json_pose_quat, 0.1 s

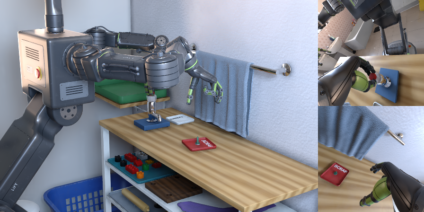R 420 -351 223, -1 1 -100, 94 -33 -1, 93, tips 15 -7 124, 24 101 125, 7 101 126, -10 40 66, -22 39 60. L 488 67 157, 1 0 -100, 81 59 1, 16, tips 14 -31 124, 24 -61 126, 6 -62 125, -10 -42 56, -22 -42 51. Base. Camera -692 -1605 681, 57 78 -28, 81 -59 0
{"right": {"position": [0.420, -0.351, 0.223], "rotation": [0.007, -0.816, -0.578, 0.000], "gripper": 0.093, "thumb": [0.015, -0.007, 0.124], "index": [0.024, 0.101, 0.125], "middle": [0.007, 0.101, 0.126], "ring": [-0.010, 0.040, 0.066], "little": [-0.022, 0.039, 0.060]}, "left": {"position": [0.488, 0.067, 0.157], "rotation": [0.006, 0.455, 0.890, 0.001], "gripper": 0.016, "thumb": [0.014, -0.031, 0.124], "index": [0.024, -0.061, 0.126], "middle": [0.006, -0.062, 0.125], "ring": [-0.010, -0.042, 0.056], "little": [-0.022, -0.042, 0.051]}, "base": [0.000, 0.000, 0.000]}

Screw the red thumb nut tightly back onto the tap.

{"right": {"position": [0.420, -0.352, 0.222], "gripper": 0.092, "ring": [-0.010, 0.040, 0.065], "little": [-0.021, 0.039, 0.060]}, "left": {"position": [0.487, 0.067, 0.156], "rotation": [0.002, 0.550, 0.835, 0.006], "gripper": 0.001, "thumb": [0.017, -0.045, 0.120], "index": [0.023, -0.054, 0.123], "middle": [0.006, -0.057, 0.123], "ring": [-0.010, -0.043, 0.056], "little": [-0.021, -0.042, 0.051]}}
